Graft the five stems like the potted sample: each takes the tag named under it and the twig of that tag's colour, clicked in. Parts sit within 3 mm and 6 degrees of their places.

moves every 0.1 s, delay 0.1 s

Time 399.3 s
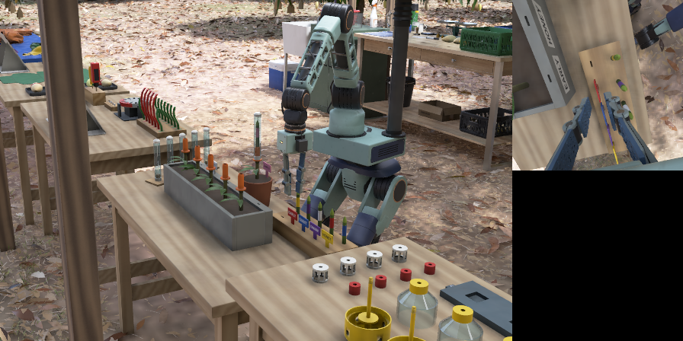C518 R532669727500600501589500546028e567544786

hold
hold
R500522500
R499543500
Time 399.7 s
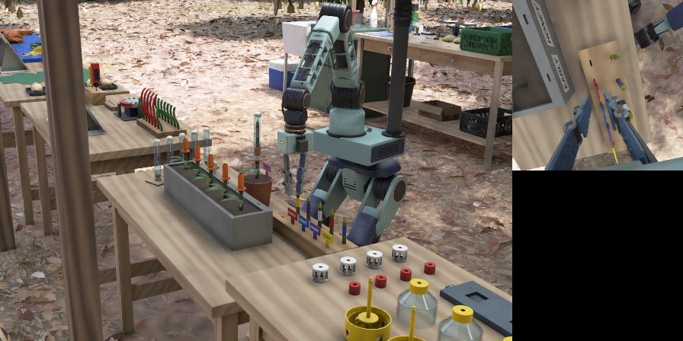C518 R532670727500600500589500546028e566544786

R499546500
R500535500
R500518501
hold
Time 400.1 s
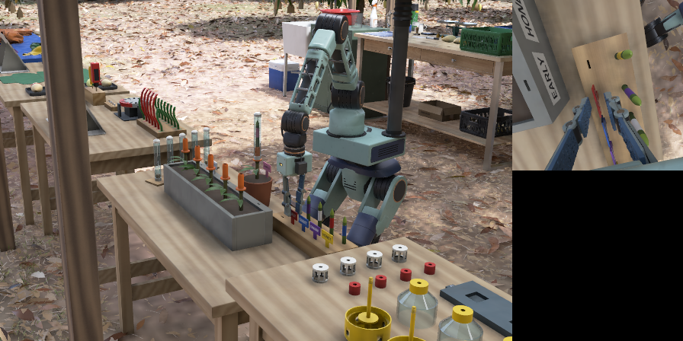C518 R532687727500600501589499546028e562552778

R500500500
hold
R500500500500500500472
hold
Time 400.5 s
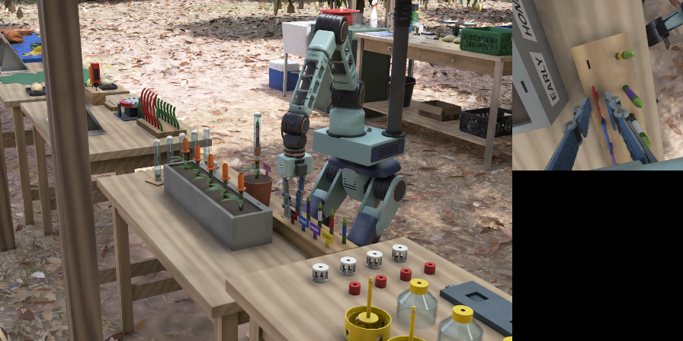C518 R532688727500600501589500546028e562552777

hold
hold
hold
hold
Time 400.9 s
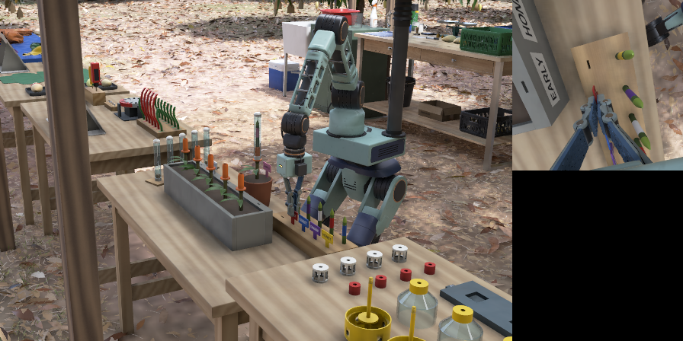C518 R532688727500600500589500546002e562552777

R500499500
R500493500
R500485500
R500479500
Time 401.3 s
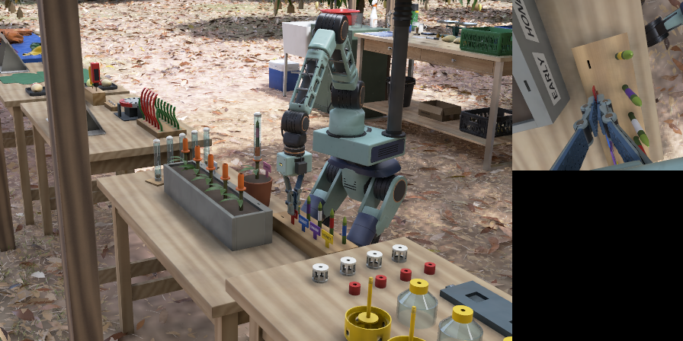C518 R532686727500600500589500546002e562551778

R498475500
R491470501
R483467501
R487479501
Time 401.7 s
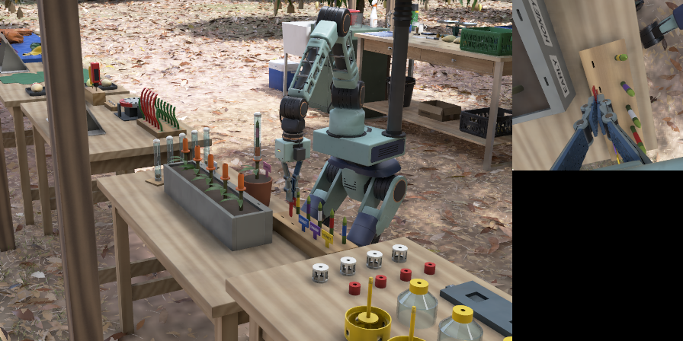C518 R530674727500600500589500546002e564547783

R495493501
hold
hold
R487491501
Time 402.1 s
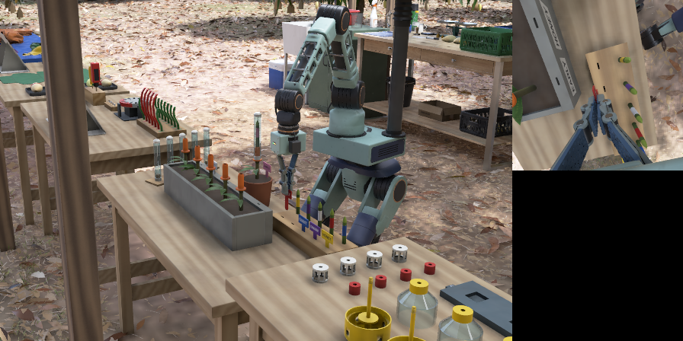C518 R527670727500600500589500546002e564545785

R472483503
R461481504
R459486504
R464494503
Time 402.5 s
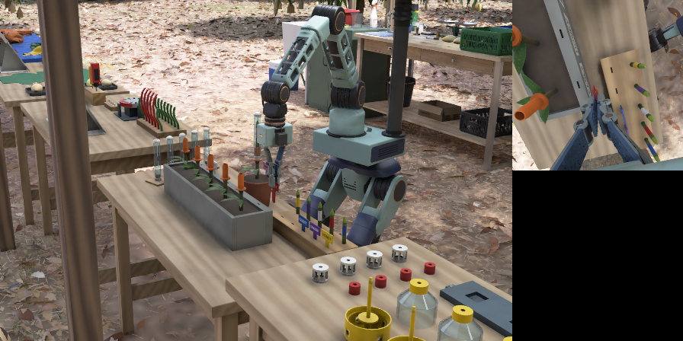C518 R515663729501600500589499546002e560545787

R474503503
R486504502
R495502501
hold
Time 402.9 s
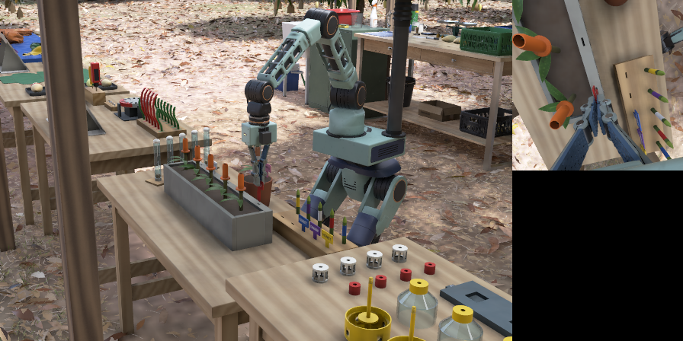C518 R505664730501600500589499546002e554548786

R501500499501500501500
hold
hold
hold
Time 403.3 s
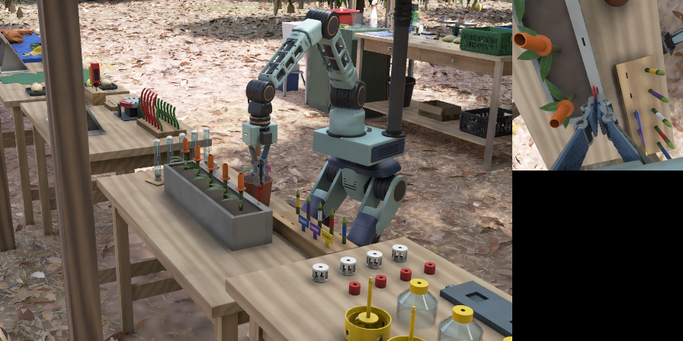C518 R505664729500600501589500546002e555548786

R500502501
R500506500
R500512500
R500517500
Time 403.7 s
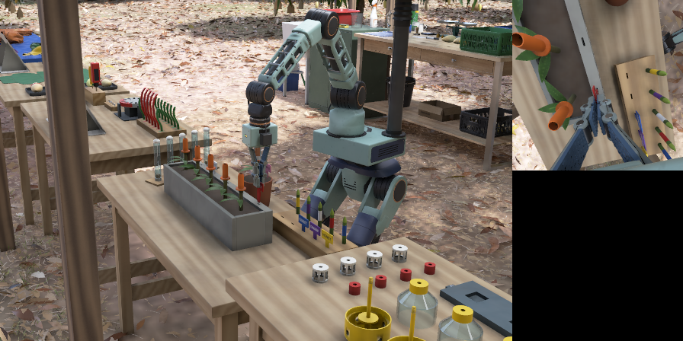C518 R505665730500600501589500546002e554549785

R500517500
R500514500
R500508500
hold
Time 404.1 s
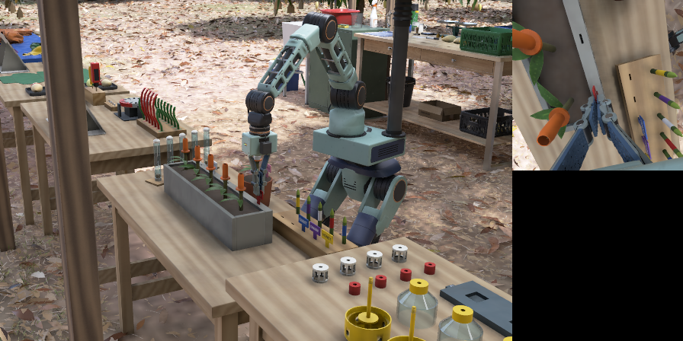C518 R505672730500600501589500546002e553551783

hold
R500500500500500500522
hold
hold
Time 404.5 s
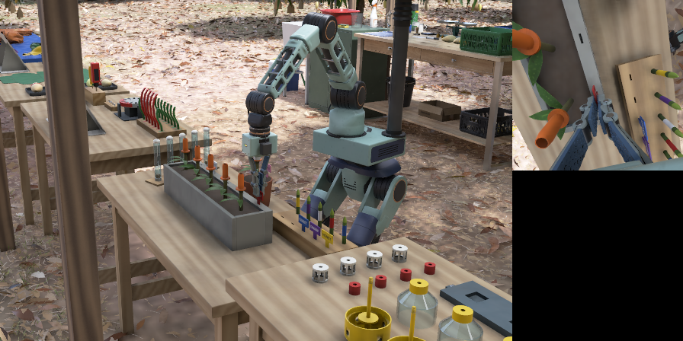C518 R505672730500600501589500546009e553551783

hold
hold
hold
R500498500
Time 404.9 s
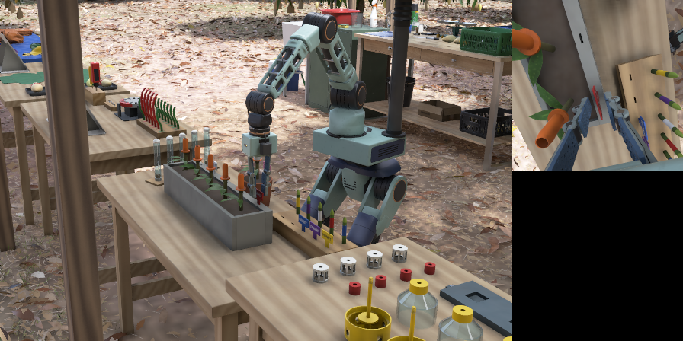C518 R505672730500600501589500546028e553552783

R500488500
R500477500500498500500
R502477498500492500500
R505484496500486500500
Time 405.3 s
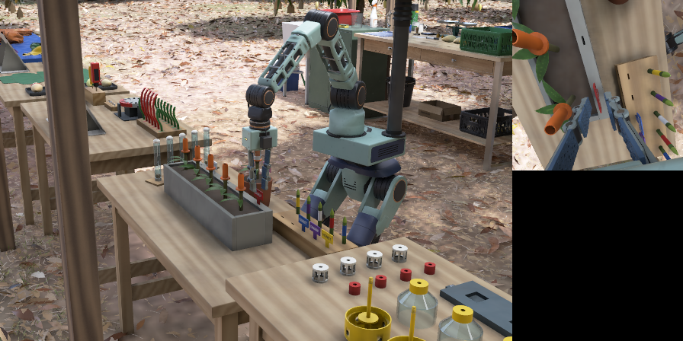C518 R505666730500600501587500548028e554549785

R507489493500482500500
R508491492500481500500
R509493491500482499500
R510494490500482499500
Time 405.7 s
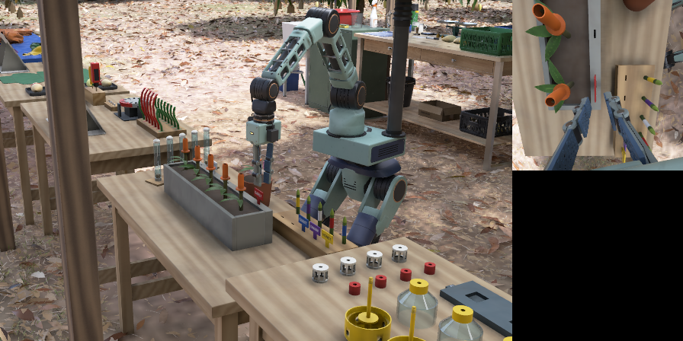C518 R508661727499600501572500570028e555547787

R511495490500482500500
R511496490500482500500
R511496490500482500500
R510497490500482500500
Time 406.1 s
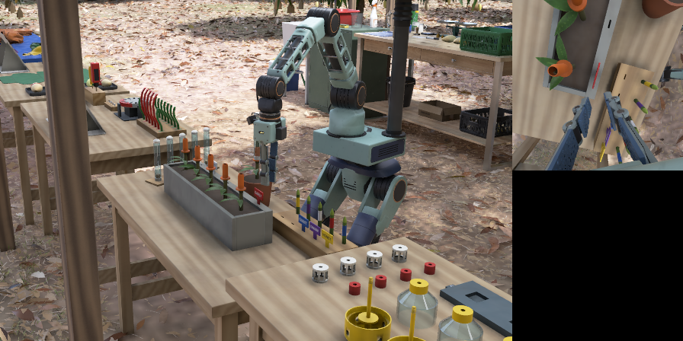C518 R513659722500600501550500587028e556547787

R511497490500482500500
R511497491500482500500
R511497490500482500500e497501501
R511498490500482499500
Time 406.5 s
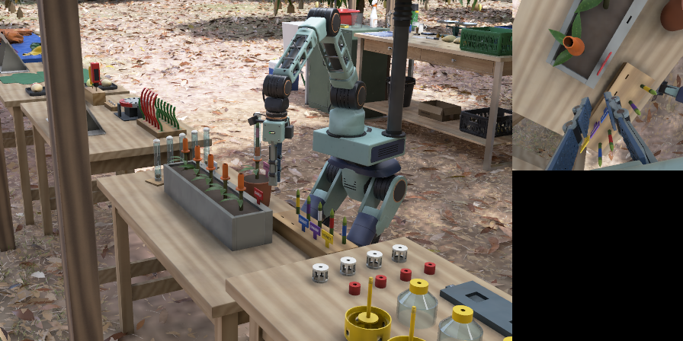C518 R518658718499600501525500597028e556547786

R511499490500482499500
R511499490500482500500
R512498489499482500500
R511498490499482500500
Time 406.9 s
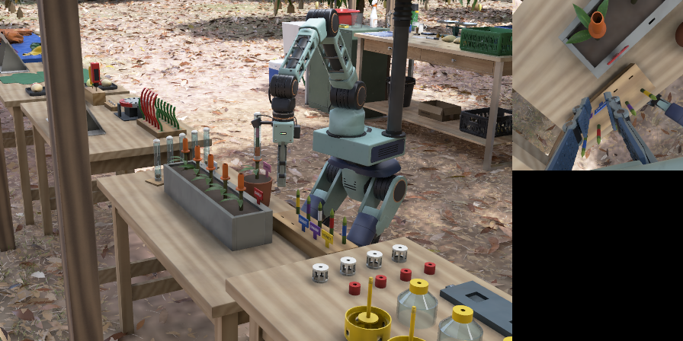C518 R523657713499600500497500600028e555548786

R510499490500482500500
R511499490500482500500
R512500489500482500500
R511500490500482500500
